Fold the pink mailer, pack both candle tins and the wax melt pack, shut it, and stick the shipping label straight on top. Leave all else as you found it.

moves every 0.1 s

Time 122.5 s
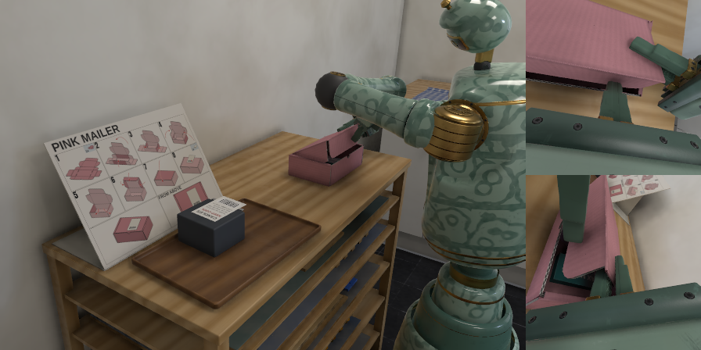C523 R568619630417528452458412523008e685607661 L577622620467586539561488579000e547564546

R507512494509499514500 L505510495
R505511495507499511500 L507501492500500499500
L507486490499501497500
R501502498501499500500 L499476490497501493500
L485474494495501489500
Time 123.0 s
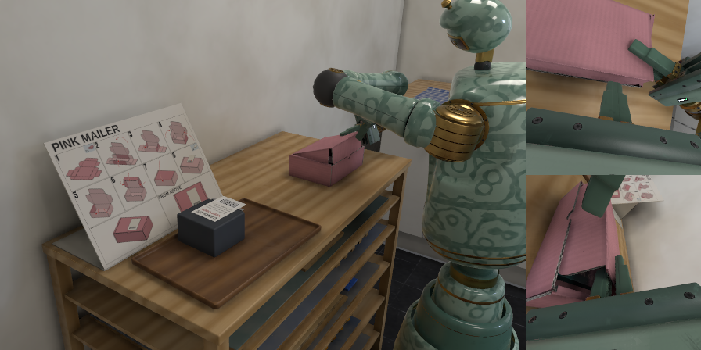C523 R569622629414521453469406515008e689613656 L579617616474589537561486578000e545561543

L472484502494501489500
L464500510495500492500
L461511514497500494500
L460514514497500495500e495525497
L469515510497500496500e498521499
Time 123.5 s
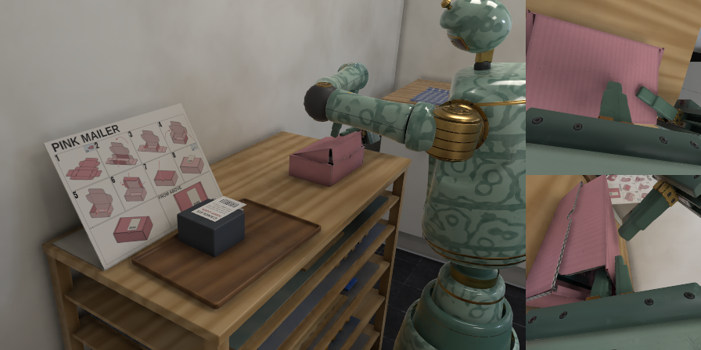C523 R569622629414521453469406515007e689613656 L559620621488595529559484579000e540569537

L487517503
L499513499
hold
hold
R500499500
hold
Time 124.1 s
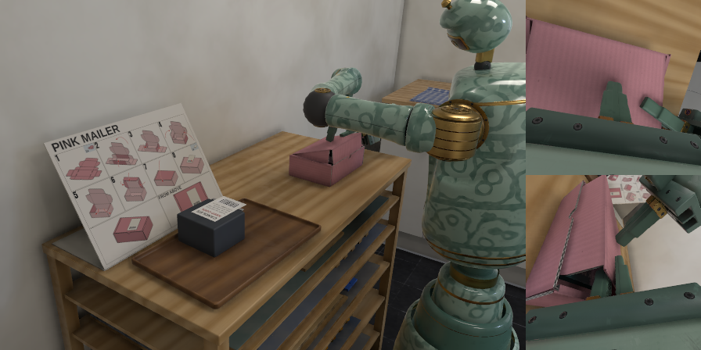C523 R569623629414521453469406514007e689613656 L557623621488595529559483579000e539572537

R500499500500500500514
hold
hold
hold
R503501501
R508502502
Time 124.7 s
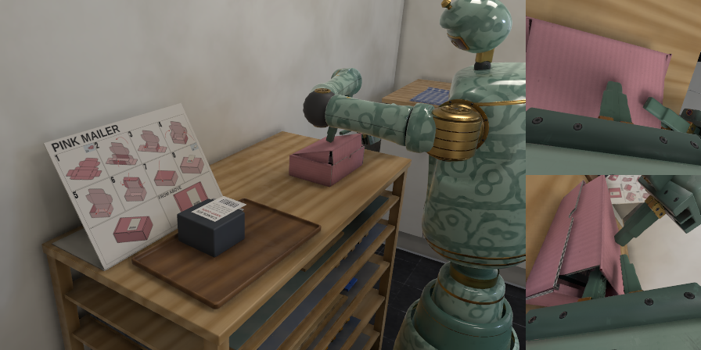C523 R570623629414522453469406514022e689613656 L557623621488595529559483579000e539572537

R513501505
R518498509
R522493512
R524490514e523482501
R527487516
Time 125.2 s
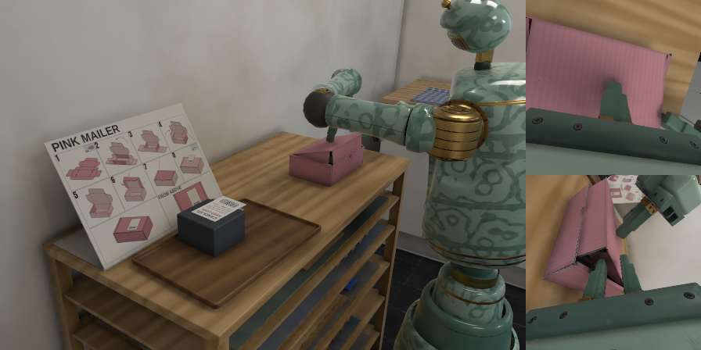C523 R580621635414522454469406514021e700608655 L557624621488595529559483579000e539573537

R531485518e528482494
R533484520e528493487
R536483522e526502482
R528487517e519506484
R513494508
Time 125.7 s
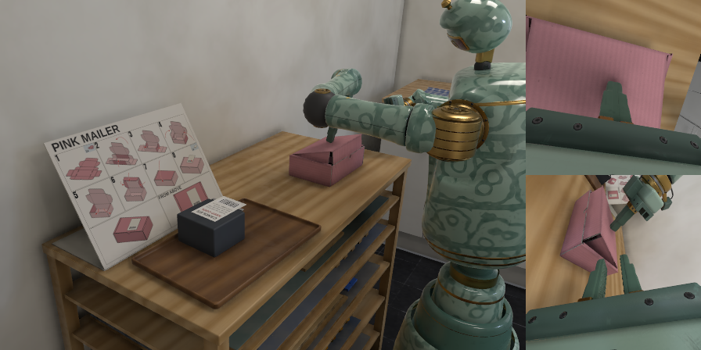C523 R598613645414522453469406514021e714604649 L557624621488595529559483579000e539573537

R503499502
hold
hold
hold
L501506499
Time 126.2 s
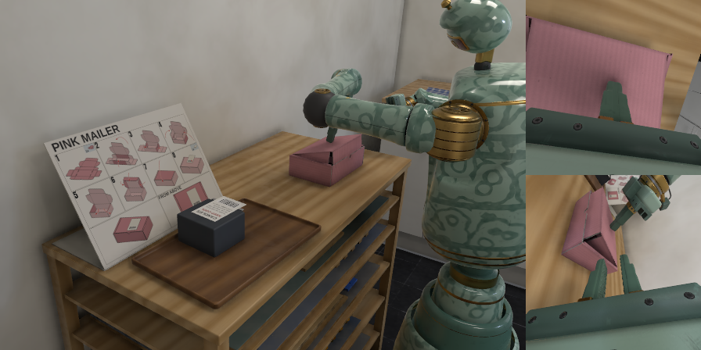C523 R599613646414521453469406514021e714604648 L557624621488595529559483579000e539573537

L502510498
L502511498
L502510498
L502510499
L501509499
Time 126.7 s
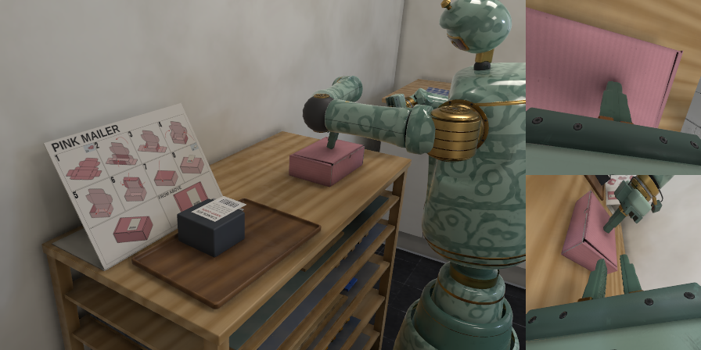C523 R599613646414521453469406514021e714604648 L558629621488595528559484579000e539576537

L501505499
hold
hold
L498483495500500499536
L494466489499499500500
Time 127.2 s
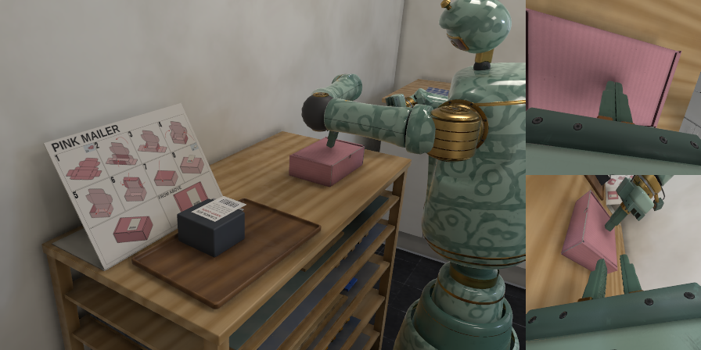C523 R599613646414521453469406514021e714604648 L557625619489595529558483579015e538575536

R500499499 L486465478495499503500
L479473468489498505500
L472482460484497507500
L469488455481497509500
L467491453480497509500
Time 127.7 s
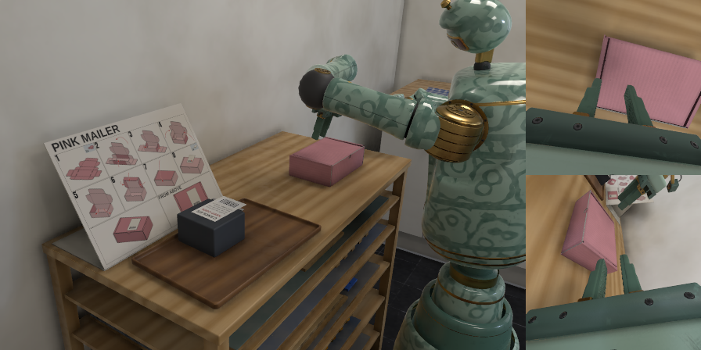C523 R598613646414521453469406514021e714604648 L544613599476597504556511582036e535559529

L467491452480497509500
L467491452480496510500e500479488
L467491452480496510500e499483489
L467493452481497509500
L467495452482498508500
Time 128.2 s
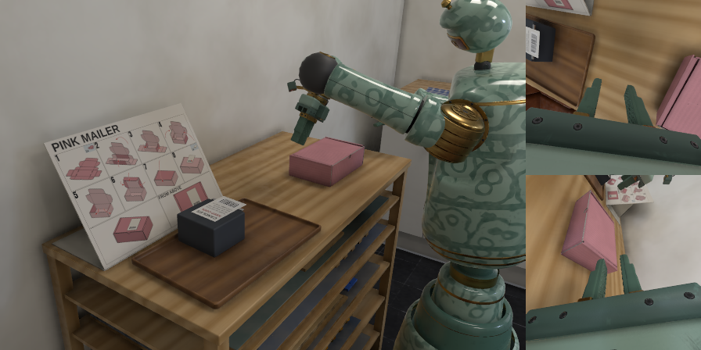C523 R598613646414521453469406514021e714604648 L526609573461587469547547575036e535548521

L468497453483498507500
L468499453485499507500
L468502454486499506500e492502478
L469504454487499505500
L469506455488500505500
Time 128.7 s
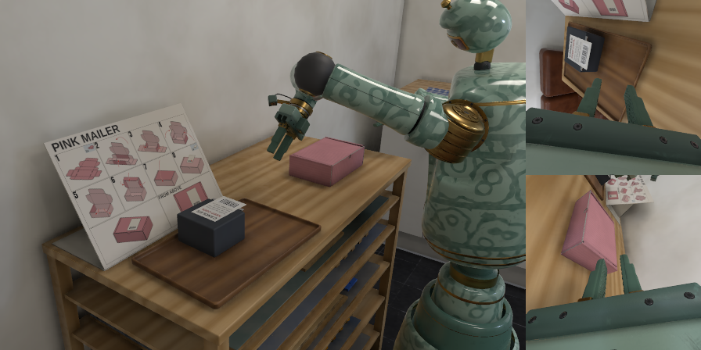C523 R598613646414521453469406514021e714604648 L508611548453571448539570560036e531546510

L469505456488500505500
L470505456488500505500e492511476
L470506456489500505500
L470506456489500505500
L472505459489500505500
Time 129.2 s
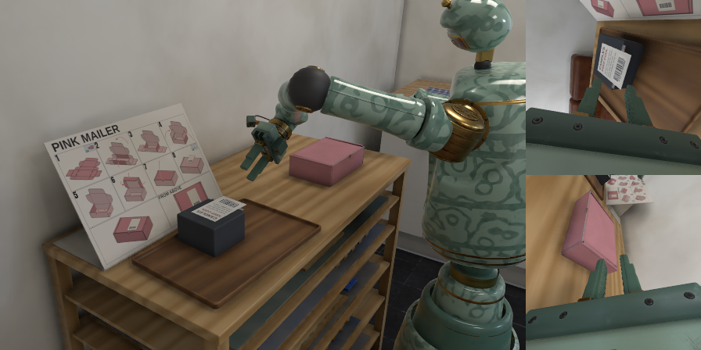C523 R598613646414521453469406514021e714604648 L491614524448554434533584543036e528552496

L483503475493500503500
hold
hold
hold
L500514502
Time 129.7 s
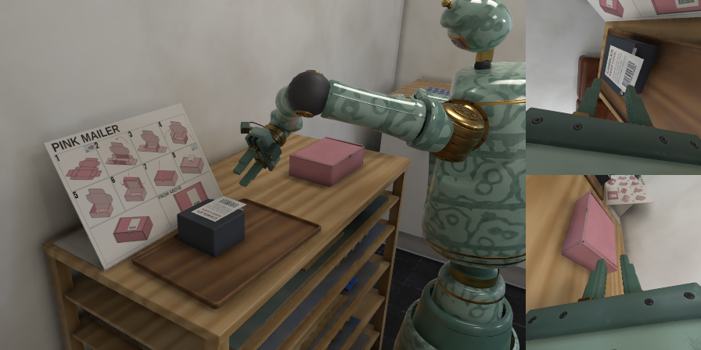C523 R599613646414521453469406514021e714604648 L489615520447550432531587539036e527553493

L499527503500499500500e495523507
L496526499500498500500e496522502
L493518494
L492510489
L492506488
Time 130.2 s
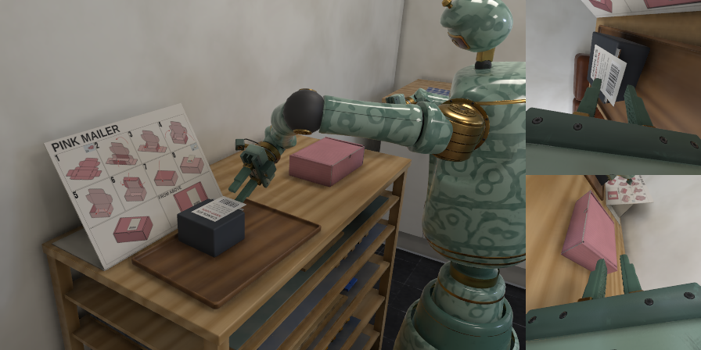C523 R599613646414521453469406514021e714604648 L485626517448550431530587540036e525563493

L494501493
hold
L501499500
hold
L500500500500500500495
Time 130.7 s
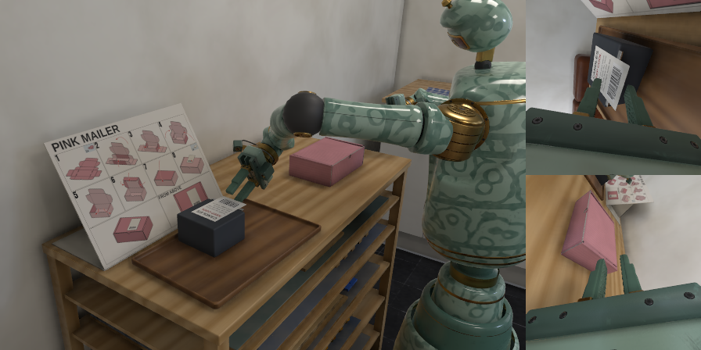C523 R598613646414521453469406514021e714604648 L484626516448550431530587540035e525564491

hold
L501500499500500500495
L501499499
L500499500500500500495
hold
